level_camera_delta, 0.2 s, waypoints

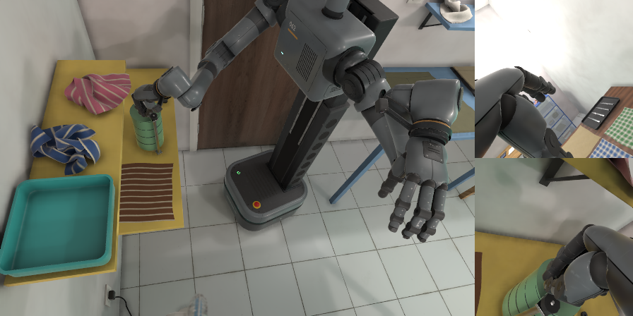R -210 779 690, -5 100 2, -90 -5 43, 0, tips 17 43 122, 24 52 125, 6 49 123, -13 40 64. L 348 447 222, -16 86 -48, 27 50 82, 96, tips 17 13 122, 29 -106 123, 6 -107 125, -18 -107 121. Base. Camera 1026, 11 82 56, 99 -14 0

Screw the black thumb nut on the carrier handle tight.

R503501500500482500526t500479501i502518501m500523502r500500502 L500500500 B500500500
